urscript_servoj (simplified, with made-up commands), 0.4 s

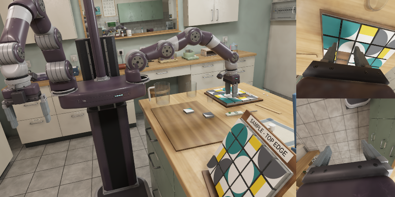R joints 9 13 13 104 0 50 -9, 424 -242 232, 0 0 -100, 0 100 0, 94. L joints 89 77 -18 69 0 49 3, 75 745 47, 0 5 -100, -100 -2 0, 54. Torso joints 778. Base. Camera 1134 22 515, -92 18 -35, 23 97 -9
right: servoj([0.1524, 0.2346, 0.2235, 1.8124, 0.0008, 0.8724, -0.1530])
right: rq_move(0)
left: servoj([1.5451, 1.3390, -0.3111, 1.2026, 0.0008, 0.8589, 0.0489])
left: rq_move(108)
set_torso([0.778])
set_base([0.000, 0.000, 0.0000])

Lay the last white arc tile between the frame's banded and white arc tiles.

right: servoj([0.1537, 0.2352, 0.2235, 1.8118, 0.0014, 0.8725, -0.1546])
left: servoj([1.4682, 1.0788, -0.2334, 1.6372, -0.0642, 0.5836, 0.5286])
